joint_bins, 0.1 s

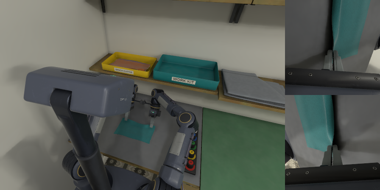R joints 1 71 47 55 -40 107 -45, 490 -33 21, -54 0 -84, 84 0 -54, 2. L joints -17 57 -20 63 0 97 -84, 491 155 20, -54 0 -84, -84 1 54, 2. Torso joints 333. Base. Camera -167 -180 819, 74 24 -62, 32 -95 1

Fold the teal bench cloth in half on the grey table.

128 128 128 128 128 129 128 5 128 128 128 129 128 128 128 4 128 128 128 128
